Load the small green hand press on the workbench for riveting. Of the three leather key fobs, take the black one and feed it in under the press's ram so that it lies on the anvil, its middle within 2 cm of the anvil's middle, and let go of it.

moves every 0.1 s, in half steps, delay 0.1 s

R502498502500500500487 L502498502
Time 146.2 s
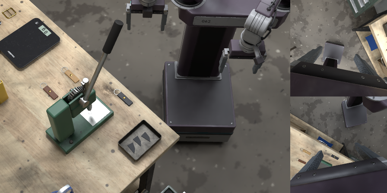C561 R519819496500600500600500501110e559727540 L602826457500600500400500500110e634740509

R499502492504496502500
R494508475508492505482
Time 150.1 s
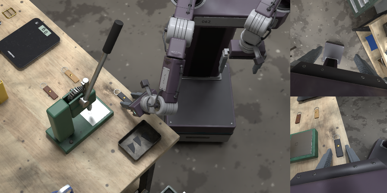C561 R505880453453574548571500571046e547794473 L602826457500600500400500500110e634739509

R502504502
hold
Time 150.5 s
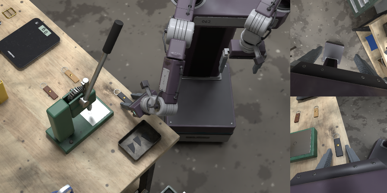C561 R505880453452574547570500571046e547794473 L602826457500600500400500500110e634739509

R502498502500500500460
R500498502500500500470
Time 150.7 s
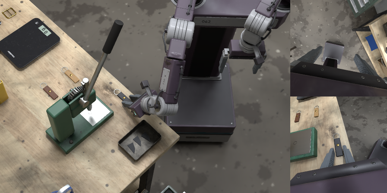C561 R505880453452574547570500571023e548794473 L602826457500600500400500500110e634739509

hold
hold
R502494502
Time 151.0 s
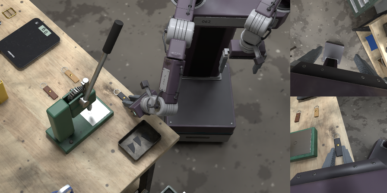C561 R504880453452574547570500571022e547794473 L602826457500600500400500500110e634739509

R506472498
R508450497
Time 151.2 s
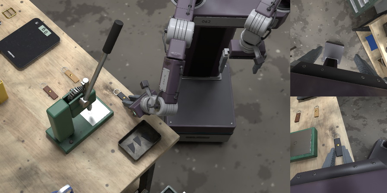C561 R504880453452574547570500571022e547794473 L602826457500600500400500500110e634739509

R508438497
R508444497
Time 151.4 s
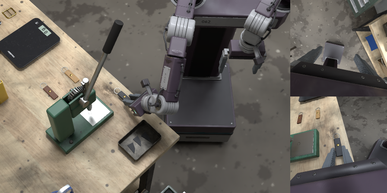C561 R505874452452574547570500572022e548787474 L601826457500600500400500500110e634739509

R506466500
R504488502
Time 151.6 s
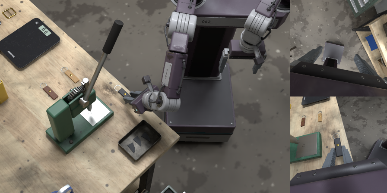C561 R506868452452574547570500572022e549785474 L602826457500600500400500500110e634739509

R502496502
hold
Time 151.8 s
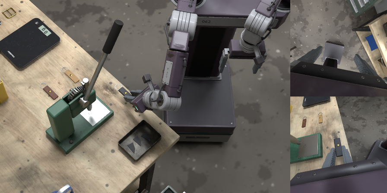C561 R506868452452574547570500571022e549785474 L602826457500600500400500500110e634739509

R500498500
R499496488500492500500
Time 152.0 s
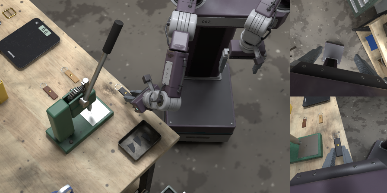C561 R506868452452574547570500571022e549785474 L602826457500600500400500500110e634739509

R494494471500484500500
R488496451498472500500
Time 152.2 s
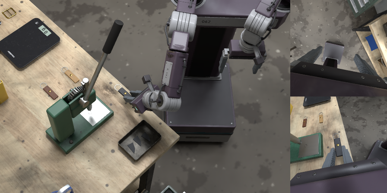C561 R505867450451574546567499574022e549787474 L602826457500600500400500500110e634739509

R478500440498466500500
R469506439498462502500
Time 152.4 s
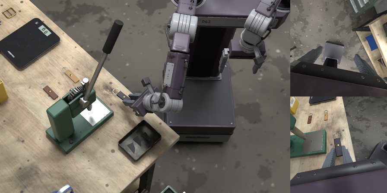C561 R504867444447575540559499581022e550789473 L602826457500600500400500500110e634739509

R460508447500462502500
R451510460500464502500
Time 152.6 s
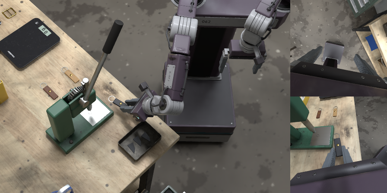C561 R500868438441574532548499588022e549792473 L602826457500600500400500500110e634739509

R446508474498466500500
R447504490498470500500
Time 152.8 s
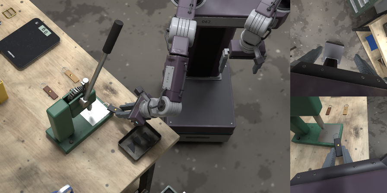C561 R494870434438574525537499593022e547791473 L602826457500600500400500500110e634739509

R452500498498474500500
R456498505498480500500
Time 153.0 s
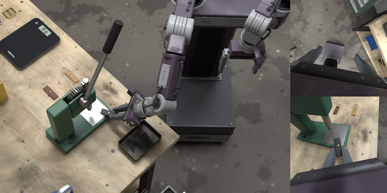C561 R490870433436574520529499596022e546789474 L602826457500600500400500500110e634739509

R455496509500486500500
R457496511
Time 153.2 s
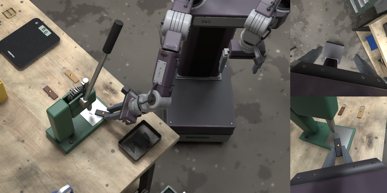C561 R484870433435575514521500598022e542784476 L602826457500600500400500500110e634739509

R461498509
R469504510498500502500
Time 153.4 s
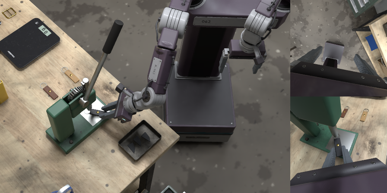C561 R479870434435575513519499598022e540785476 L602826457500600500400500500110e634739509

R479508506
R490508505
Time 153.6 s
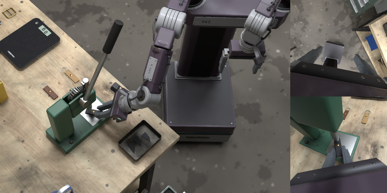C561 R476871435434574513519500598022e538786477 L601826457500600500400500500110e634739509

R498506504
hold
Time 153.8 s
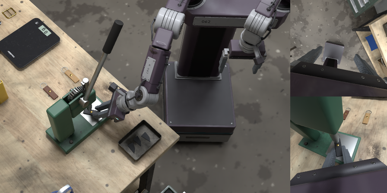C561 R475872435434574512519500598022e538786477 L602826457500600500400500500110e634739509

R502500502
hold
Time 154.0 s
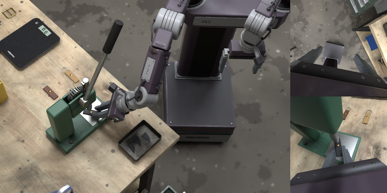C561 R475873435434574512519500598022e538787477 L602826457500600500400500500110e634739509

hold
R502498502500500500532
hold
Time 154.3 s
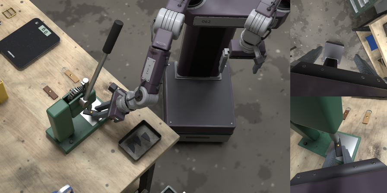C561 R475873435434574512519500598022e538787477 L602826457500600500400500500110e634739509

hold
hold
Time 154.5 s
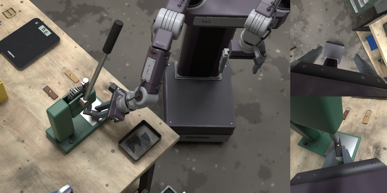C561 R475873435434574512519500598052e538787477 L602826457500600500400500500110e634739509

hold
hold
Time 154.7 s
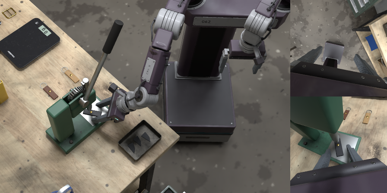C561 R475873435434574513519500598054e538787477 L602826457500600500400500500110e634739509

R504496502
R516484499
R532470496
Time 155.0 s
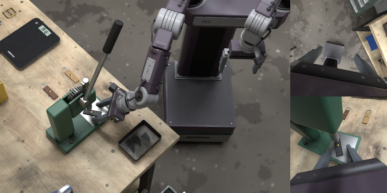C561 R475873435434574513519500598054e538787477 L602826457500600500400500500110e634739509

R559460492
R575456488
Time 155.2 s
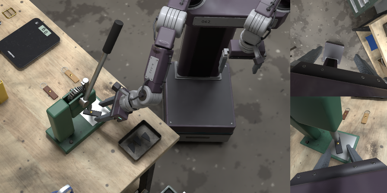C561 R481868434434574512518500598054e542782476 L601826457500600500400500500110e634739509

R569464489
R551476494
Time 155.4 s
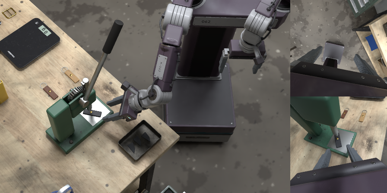C561 R489864432434574512518501598054e546778476 L602826457500600500400500500110e634739509

R526488500
hold
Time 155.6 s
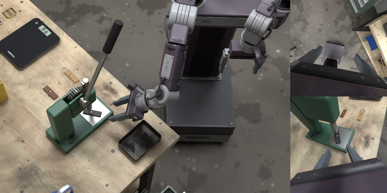C561 R492863432434574512518500598054e548777476 L602826457500600500400500500110e634739509

hold
hold
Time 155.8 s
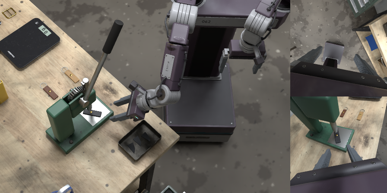C561 R492863432434574512519500598054e548777476 L602826457500600500400500500110e634739509

R502498502
hold
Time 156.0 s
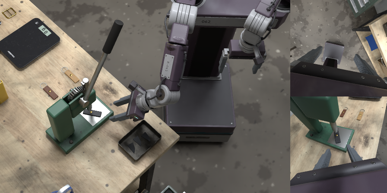C561 R492863432434574513519500598054e548778476 L602826457500600500400500500110e634739509

hold
hold
